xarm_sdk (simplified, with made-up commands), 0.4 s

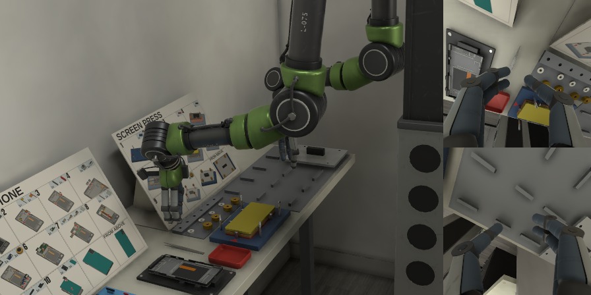R 338 -226 888, 0 1 -100, 63 -78 -1, 49, tips 0 -33 145, 12 33 147, -12 33 147. L 465 207 893, 0 0 -100, 31 -95 0, 23, tips 0 21 146, 12 -20 147, -12 -20 147. Base. Camera -354 1346 1599, 47 -80 -36, -87 -48 -8
right.set_servo_cartesian([338.5, -225.6, 888.1, -179.5, -0.3, 39.1])
right.set_gripper_position(332)
right.move_thumb(0.0, -33.2, 145.3)
right.move_index(11.5, 33.0, 146.8)
right.move_middle(-11.5, 33.3, 146.6)
left.set_servo_cartesian([465.2, 207.0, 893.4, 179.8, 0.0, 17.9])
left.set_gripper_position(156)
left.move_thumb(0.0, 20.6, 145.6)
left.move_index(11.5, -19.7, 146.9)
left.move_middle(-11.5, -19.6, 146.6)
base.move(0.0, 0.0, 0.0)

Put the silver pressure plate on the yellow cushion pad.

right.set_servo_cartesian([339.6, -330.6, 887.4, -179.9, -0.1, 19.7])
right.set_gripper_position(254)
right.move_thumb(0.0, -27.7, 144.8)
right.move_index(11.5, 26.3, 146.5)
right.move_middle(-11.5, 27.5, 146.4)
left.set_servo_cartesian([465.3, 206.9, 893.4, 179.9, 0.0, 17.9])
left.set_gripper_position(157)
left.move_thumb(0.0, 19.8, 145.5)
left.move_index(11.5, -19.5, 146.8)
left.move_middle(-11.5, -19.8, 146.6)
base.move(-0.1, 0.0, 0.0)
